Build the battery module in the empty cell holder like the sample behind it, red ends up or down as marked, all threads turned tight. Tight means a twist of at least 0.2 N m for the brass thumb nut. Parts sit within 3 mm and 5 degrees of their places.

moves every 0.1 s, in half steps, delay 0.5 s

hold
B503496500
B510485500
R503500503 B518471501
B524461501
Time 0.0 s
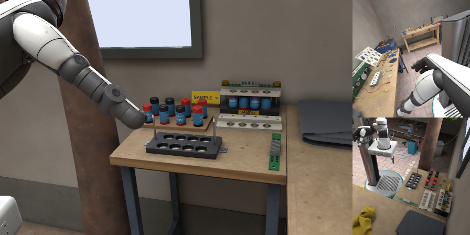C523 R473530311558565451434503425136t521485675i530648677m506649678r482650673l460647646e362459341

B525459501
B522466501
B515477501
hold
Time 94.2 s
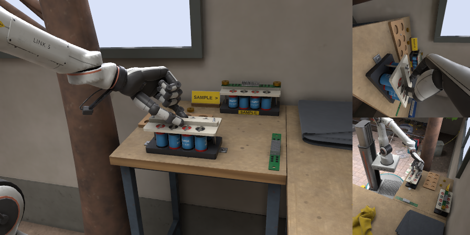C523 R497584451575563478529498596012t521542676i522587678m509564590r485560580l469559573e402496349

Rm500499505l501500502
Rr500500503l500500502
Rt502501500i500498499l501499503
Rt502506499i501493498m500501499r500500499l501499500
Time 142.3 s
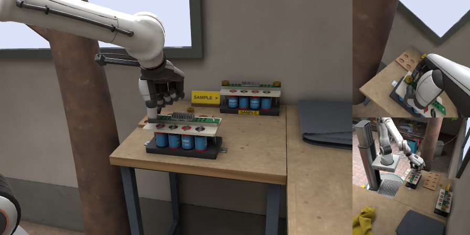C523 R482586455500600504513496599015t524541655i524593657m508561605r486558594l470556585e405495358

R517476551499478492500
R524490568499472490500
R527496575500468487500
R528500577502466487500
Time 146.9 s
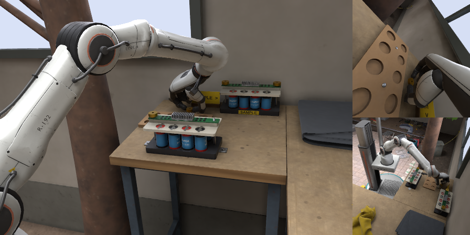C523 R506607520521591537418496557011t524544655i524592657m508561605r486558594l470556585e454526409

Ri501494498m500500495r500500496l501501496
R497492499m500500495r500500496l501501496
R497484499m500500496r500500496
R497472499i500495499m500500496r500501496l500501497
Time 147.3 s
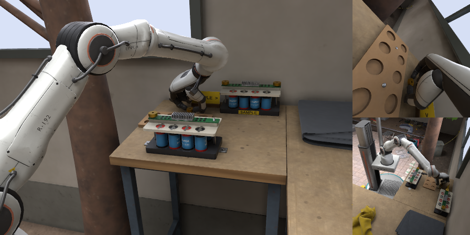C523 R506607520521591537418496557013t524542654i525589656m508562604r486558593l470556584e454526409

R499464496500502500500t500505499m500500496r499501496l500501497
R500456494500506500500i501494498m500500496r499501496l500501497
R499448492500508500500i501493498m500500496r499501496l500501497
R499440484500510500500
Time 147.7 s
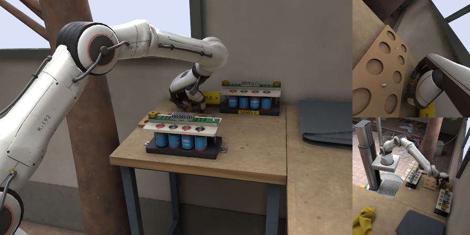C523 R506606520521591537418496557009t525544654i526587656m509562597r486558588l470557579e453526408

R502436474500514500500t500506498m500502498r500502497l500501498
R506436460500516500500
R508436442500518500500
R510446427500518500500
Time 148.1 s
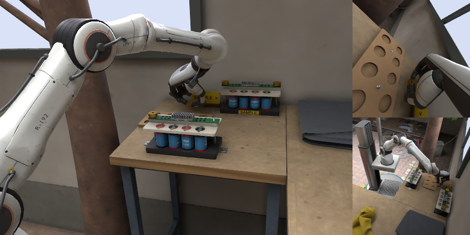C523 R506598519522591536419496559009t525544654i525587656m509562592r486558583l469558575e451522406

R514456415500520500500
R515468406498520501500
R517478399497522499500
R515488398498522501500
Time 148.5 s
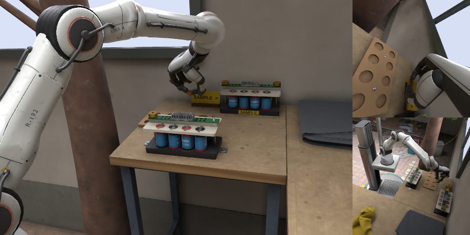C523 R507585512526591534426496567010t524544654i525586657m509563590r486560580l469559573e446513398

R515494398498520501500
R517498399498520501500
R517498399498520501500
R518498401496520499500
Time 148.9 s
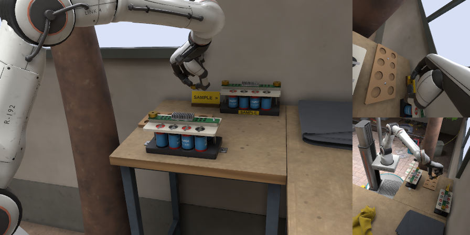C523 R511577493531590530437496578010t524544654i525586657m509564590r486560580l469559573e437504384

R518500401496522499500
R515504413498518501500
R513510426498516501500
R508516449496512501500
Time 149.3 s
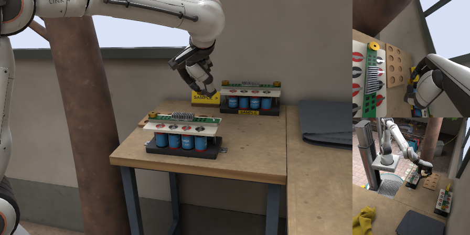C523 R516576471535590525451495587010t524544654i525586657m509564590r486560580l469559573e428499373

R505524471
R503522489497502499500
R501512496
hold
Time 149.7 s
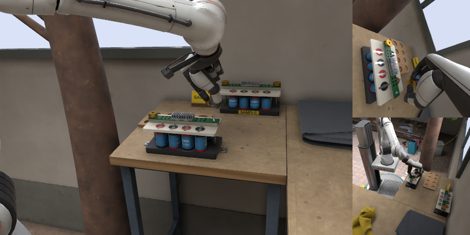C523 R520577451538590520464495593010t524544654i525586657m509564590r486560580l469559573e421497366

hold
hold
hold
hold
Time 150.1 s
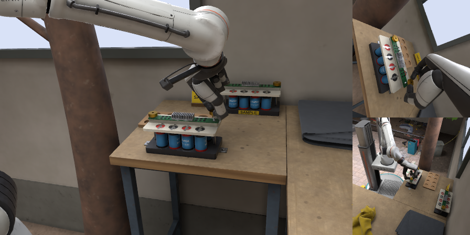C523 R521581445539591517468496595010t524544654i525586657m509564590r486560580l469559573e420496365

R499500503
hold
hold
hold
R497502499504500501500
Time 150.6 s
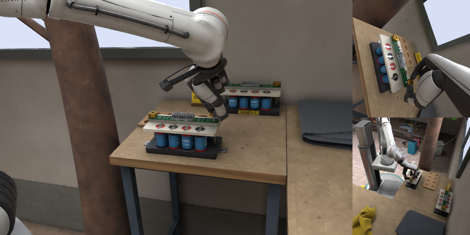C523 R522581445539591517468496595010t524544654i525586657m509564590r486560580l469559573e420496365

R497504499509500501500
R499504498509500501500
R498504501
R498504501
R498504501
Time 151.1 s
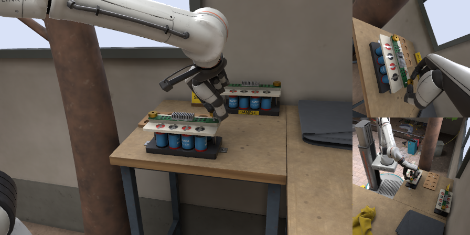C523 R521581445539590517468496595010t524544654i525586657m509564590r486560580l469559573e420496365

R499504498500506500500i501493496m500500499r499501499
R499506498500512500500
R498506501500522500500
R499502503499532498500
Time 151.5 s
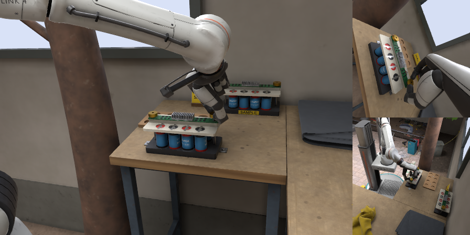C523 R521582445538590521468491594010t524544654i525586657m509564590r486560580l469559573e421497365

R500500500499536498500
R500500500500536500500
R500500500500534500500
R500500500499532498500
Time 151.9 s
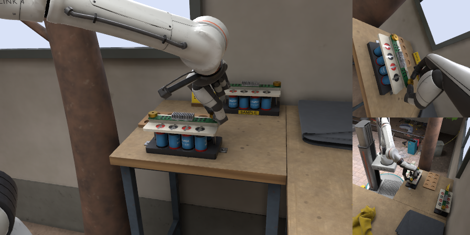C523 R521584445539590519474491596010t524544654i525586656m509564589r485561579l469559572e418496364

R500500500499520498500
R500500500
hold
hold
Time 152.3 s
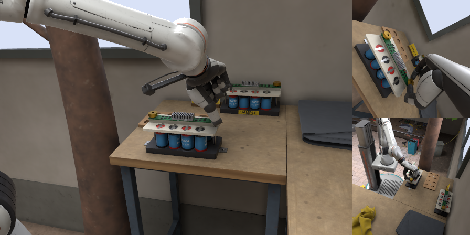C523 R521584445542590508501491600010t524543654i525586656m509564589r485561579l469559572e411495362

Rt500503500i500497499
Rt499500500i500499500
R502500499t500499500i500501500
Rt500498500i500502500
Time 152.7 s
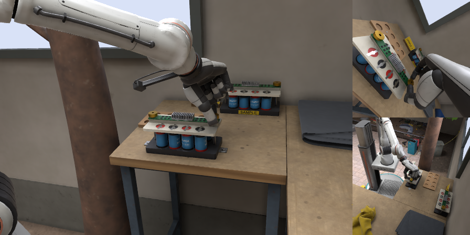C523 R522584444543590502513491599010t524543654i525586656m509564589r485561579l469559572e409495361

Rt500498500i500502500
Rt500497500i500502500
Ri499502500
Rt500500499
Rt500501500i499502500m500499505r500499502l501498503
Ri500502500m500499508r500499505l501497504
R498500501500500506500m500499508r501496507l500497508
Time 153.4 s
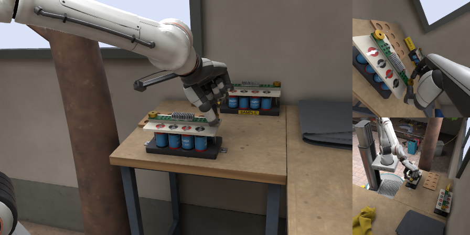C523 R522584444543590502513491599014t524541654i525588656m509564589r485561579l469559572e410495361

R500502500502500518500t501501500m500500509r501498508l500500505
R501502497502500527500m500500508r501500506l500500504
R503500497501498529500m500500506r500500506l501500502
R502498499501498529500r499500503l501500502
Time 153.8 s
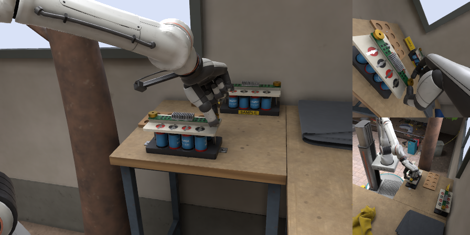C523 R522584444543590502513491599015t524540654i525591656m509563592r485560581l469558574e410495361

R502500499502498531500m500500502r499500503l501500502
R502500499502498531500r500500502l501500502
R502500499501498529500
R490500501501500523500l500499502
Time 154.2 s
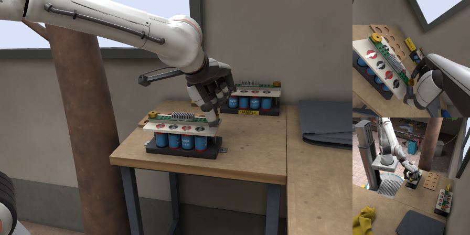C523 R521584444530595503513492599015t524541654i525592656m509562603r487558590l469557580e416496364

R468500504
R465500497
R486498484
R520498477l501500500
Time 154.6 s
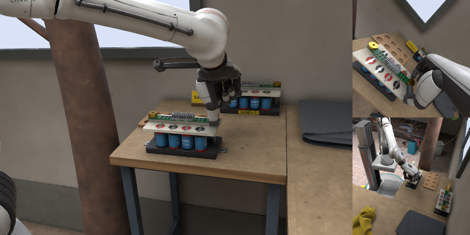C523 R521585444508600504513495599015t525541654i525592656m509562605r486557593l470556583e427498368

R544498481
R551500496
R540502508
R520500521500500500500i500496499
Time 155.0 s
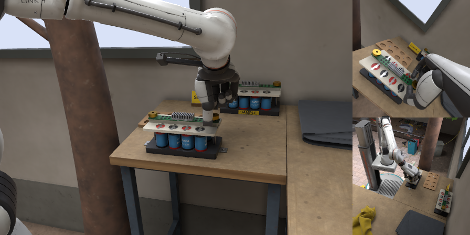C523 R515585444501600504514496599015t525541654i525592656m509562605r486557594l469555584e425497367

R498498526i500499500
R474498523
R453498516i500501500
R447498505t502502500
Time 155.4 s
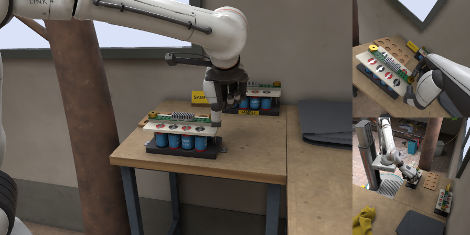C523 R524585442500600504513496599015t525541654i525593657m509562605r486557594l470555584e432499370

R456498494
R479498482t502505499
R499498471t500501500
R521498474
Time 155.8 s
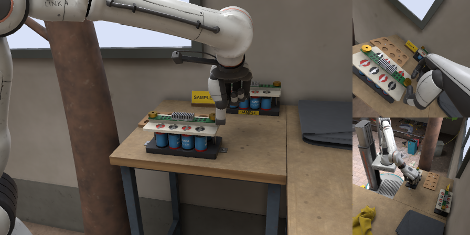C523 R522585446500600504513496599018t522538655i525592656m509562605r486557594l470555584e430499370

R544498481
R551500496
R541502510i500495499
R518500522i500496499
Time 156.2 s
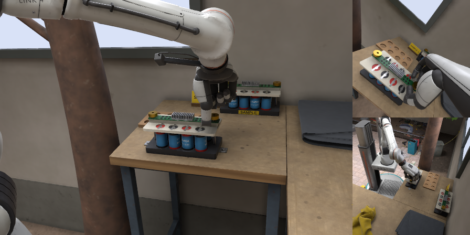C523 R515585444501600504513495599014t525542654i525592656m509562605r486557594l470555584e425497367

R496498527i500499500
R474498523
R453498516
R447498505
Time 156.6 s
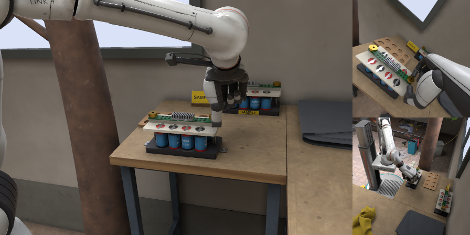C523 R524585442500600504513496599015t524542655i524594657m509562605r486557594l470555584e432499370

R454498494t505505499
R477498482t503505499
R499498471t501501500
R522500472t499500500
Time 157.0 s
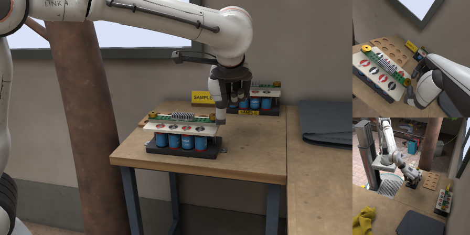C523 R523585446501600504513496599018t521538655i525592656m509562605r486557594l470555584e430499370

R544500481t499499500
R551500496
R541500510
R520500521i500496499
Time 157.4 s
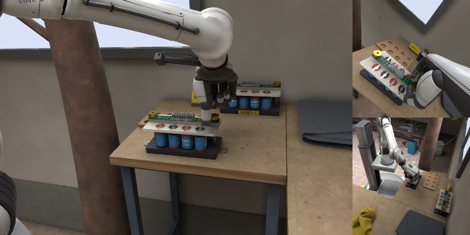C523 R515585444501600504513495599014t525542655i525592656m509562605r486557594l470555584e425497367

R496498527i500499500
R474498523
R453498516
R447498505
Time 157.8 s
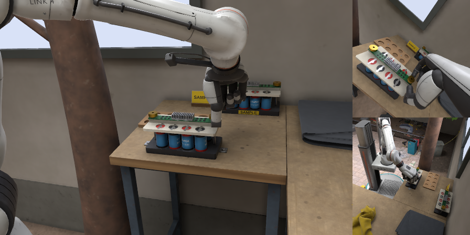C523 R524585442500600504513496599015t524541655i524593657m509562605r486557594l470555584e432499370

R456498495t504505499
R479498482t503505499
R499498471t501501500
R522500472
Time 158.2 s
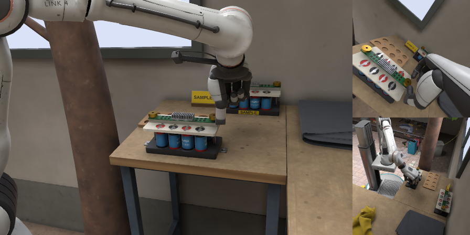C523 R522585446501600504513496599018t521538655i524592657m509562605r486557594l470555584e430499370

R544500481t499499500
R551500496
R541500510
R518500522i500496498
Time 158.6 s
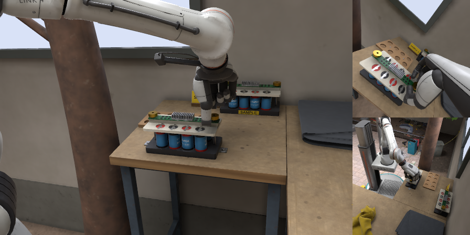C523 R515585444501600504513496599014t525542654i524592657m509562605r486557594l470555584e425497367

R496498527i500499499
R481498519
R472498505
R472498499
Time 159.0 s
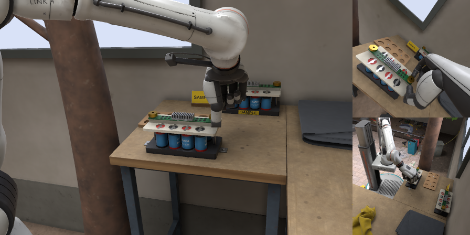C523 R524585442500600504513496599015t525541655i524593657m509562605r486557594l470555584e432499370

hold
Rt503503499
hold
Rt503504499
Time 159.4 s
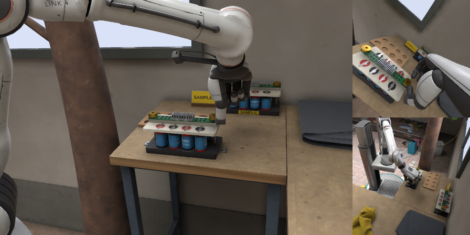C523 R523585446500600504513496599016t522540655i524592656m509562605r486557594l470555584e431499370

hold
Rt502505499
hold
Rt502506499
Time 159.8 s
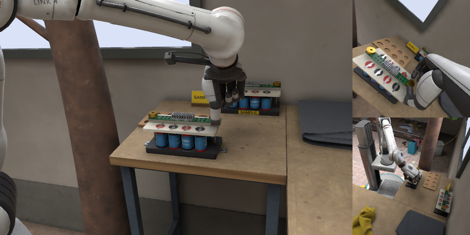C523 R521585445500600504513496599017t523539655i524592656m509562605r486557594l470555584e430499369

R487498506
R475498513
R468498506
R472498492t501506498
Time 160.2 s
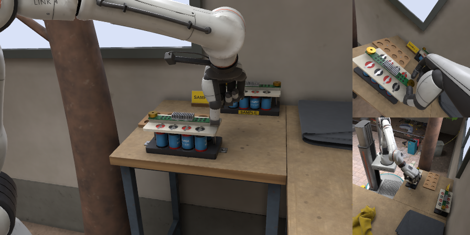C523 R521585445500600504513496599017t524539655i524592656m509562605r486557594l470555584e430499369

R489498478t499502499
R507498470t498498500
R530500475t498496501
R547500484
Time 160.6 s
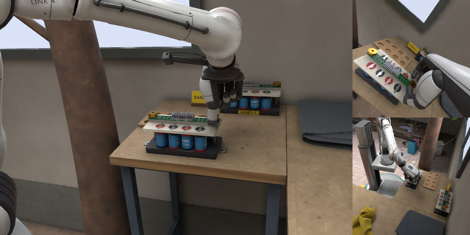C523 R518585446500600504513496599015t526541655i524592656m509562605r486557594l470555584e427498369

R550502498
R535502511
R512498523
R490498527
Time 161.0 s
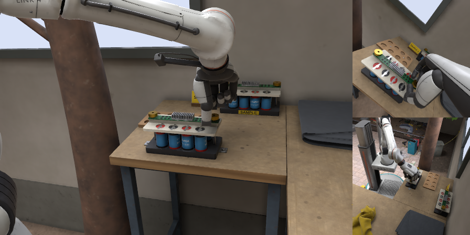C523 R517585442500600505513495599012t525544654i525593656m509562605r486557594l470555584e426498368

R467498521
R449498513
R446498501
R461498490t505505499
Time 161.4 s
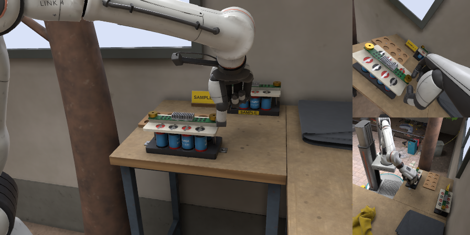C523 R525585443500600504513496599014t524542654i524592656m509562605r486557594l470555584e433500370

R486498477t502503499
R505500471
R528500476t499500500
R548500486
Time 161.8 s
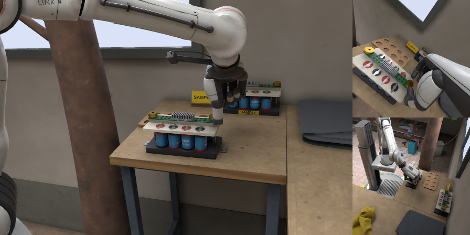C523 R518585446500600504513496599019t522537656i524592656m509562605r486557594l470555584e427498369

R551500500i500498500
R537500511
R511498522
R490498527
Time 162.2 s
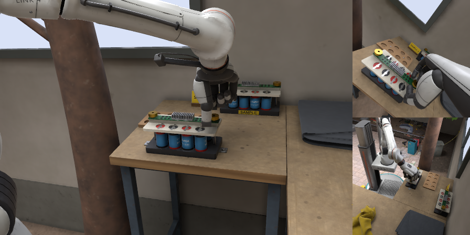C523 R517585442501600505513495599014t525542654i524592656m509562605r486557594l470555584e426498368

R467498521
R449498513
R448498500
R461498492t504505499
